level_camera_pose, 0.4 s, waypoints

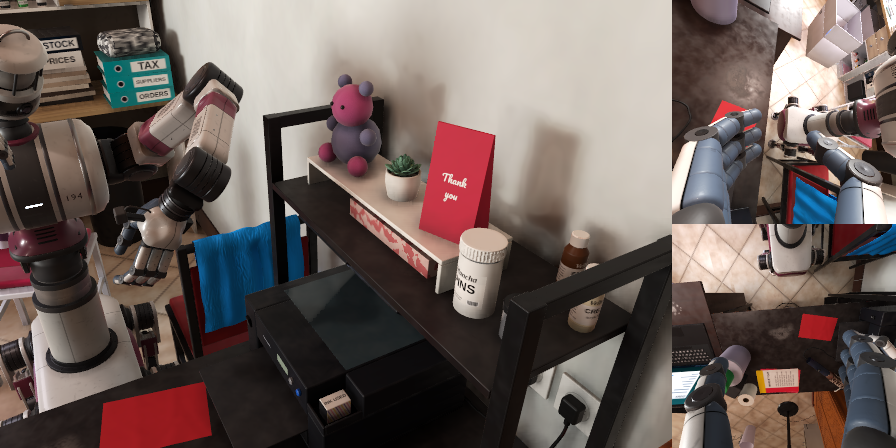R -604 343 789, 0 100 0, 88 0 48, 126, tips 0 -75 145, 23 74 147, 0 74 147, -23 74 147. L -376 543 809, -67 74 -1, -45 -40 80, 52, tips 0 36 145, 23 -34 146, 0 -34 146, -23 -34 146. Camera 892, 0 50 87, 100 0 0
R349586447500600500588500548126t500500500i500500500m500500500r500500500 L406636452433574499455460580052t500500500i500500500m500500500r500500500

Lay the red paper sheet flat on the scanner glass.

L405677452466594504456480588052
